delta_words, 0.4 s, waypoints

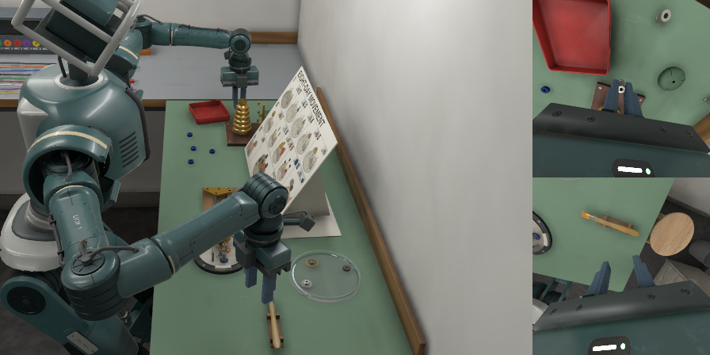R 28 794 840, 0 100 0, 60 0 -80, 40. L -41 876 1748, 0 100 0, 97 0 22, 10. Base. Camera 935, 3 55 84, 100 -5 0

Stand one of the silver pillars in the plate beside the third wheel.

R right 0 L left 51 up 31 near 54 tipaway 0 close 10 B500500500
